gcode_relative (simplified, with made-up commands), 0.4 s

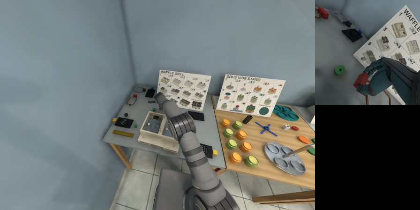R 621 276 59, 0 0 -100, 100 -7 0, 31, tips 13 16 105, 20 59 106, 5 59 106. Base. Camera 20 177 694, 69 15 -71, 21 -98 0

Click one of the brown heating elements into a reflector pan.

G91 G1 X-9.0 Y-9.1 Z76.8 A-0.8 B0.1 C-21.1 S16.1
